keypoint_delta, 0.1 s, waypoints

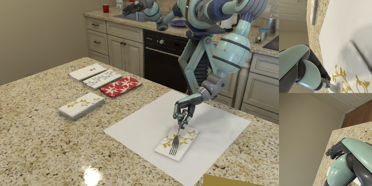R -44 275 1556, 3 -7 -100, -96 28 -5, 96, tips 15 -12 123, 21 106 124, 4 106 125, -13 107 122. L 156 579 761, -24 67 -70, 94 -1 -33, 0, tips 12 -42 125, 17 -50 125, 6 -43 72, -10 -41 64. Camera 638, -1 49 87, 100 1 0

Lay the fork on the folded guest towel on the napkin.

R500500500 L502516505500499500500499500t505483494i503515494m500500498r500500497
